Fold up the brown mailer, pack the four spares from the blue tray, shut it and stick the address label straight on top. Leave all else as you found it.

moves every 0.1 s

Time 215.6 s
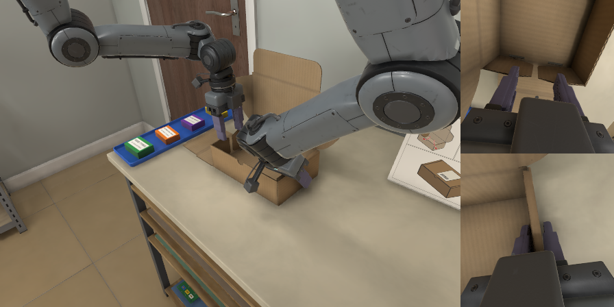C534 R533636411549582529567486427021e544538333 L490623451506600494427501432055e412545433

R499514502502498497500
R499516502
R499517502503499498500
hold
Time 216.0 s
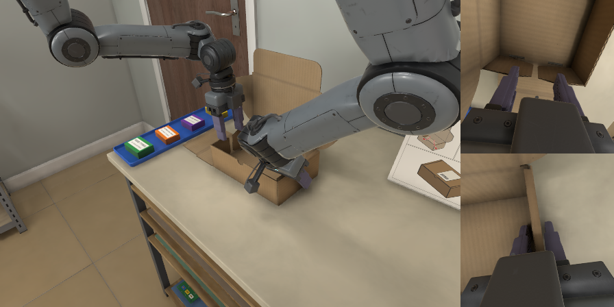C534 R533636411547583531568488428024e544538333 L490623451506600494427501432055e412545433

R500513501503500497532
R500503501506500499500
R499490500508501502500e512493496
R495476495504501505500e517490486
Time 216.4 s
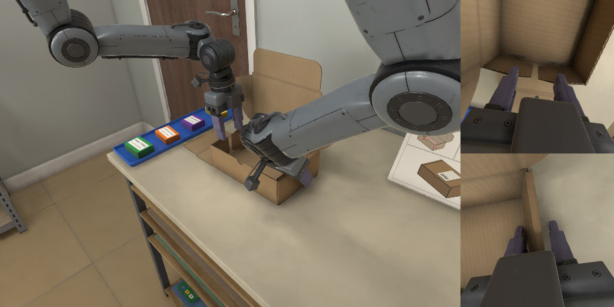C534 R532633411543583535568495427043e547537330 L490623451507600494427501432055e412545433

R491464491499500508500e515491474
R488460490495500510500e506495466
R489462491495500510500
R494476494497500506500
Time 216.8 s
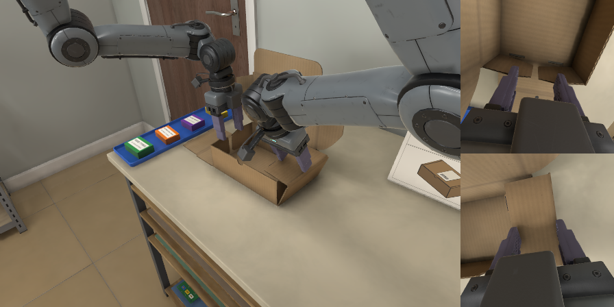C534 R527616407531590530568500427056e549535316 L490623451507600494427501432055e412545433

R499492497
hold
hold
hold
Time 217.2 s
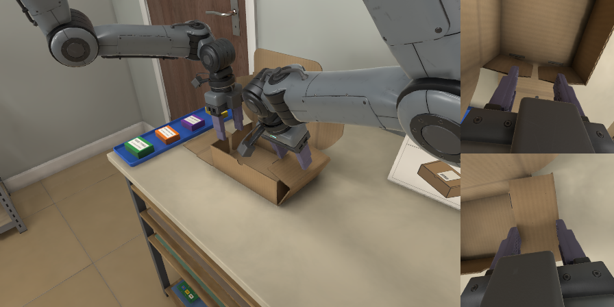C534 R527616407531591529568500427056e548535314 L490623451507600494427501432055e412545433

R506500497504499511506e499498479
R513499493508498522500e499494463 L499505498
R519499488509497527500e500491462 L500506497
R518499489510496530500
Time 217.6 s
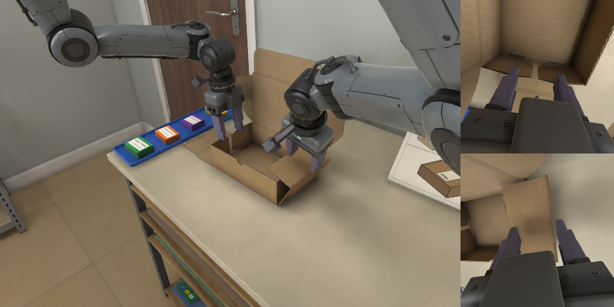C534 R532615405506592539567525430056e548533303 L490623451507600494427501432055e412545433

R516505490510494532510 L499507498
R513514493510492533500
R504516502510492530500
R493511512511494523500
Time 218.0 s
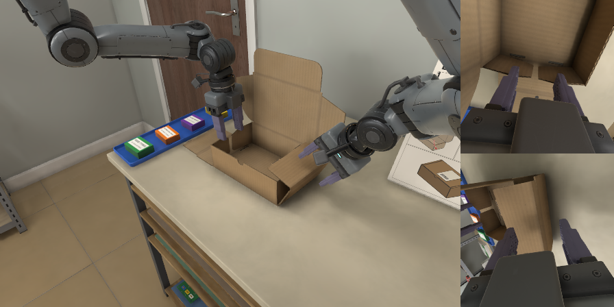C534 R537620404457574552551567446066e551531303 L490623451507600494427501432054e412545433

R484504519510497516500
R479498521507498510500
R481497519500499501494
R486502514490500491500
